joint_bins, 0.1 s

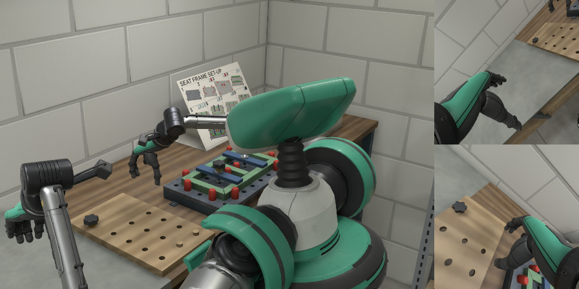R joints 101 41 -82 97 62 -78 57, 608 -122 135, -1 0 -100, 100 0 -1, 74, tips 15 2 124, 24 91 126, 6 91 126, -10 40 66, -21 39 59. L joints 123 104 -72 124 103 -90 10, 359 382 271, 0 0 -100, -97 24 0, 96, tips 15 12 123, 21 -106 124, 4 -106 125, -13 -107 122, -28 -104 102. Torso joints 206. Base. Camera -336 800 804, 55 -74 -40, -80 -60 1

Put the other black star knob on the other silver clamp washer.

129 114 127 114 129 132 120 195 128 128 128 128 128 128 128 128 128 128 128 128 128 128 128 128 128 128 128 128 128 128 255 128 128 128 128 128 128 128 128 128 128 128 128 128 128 128 128 128 128 128
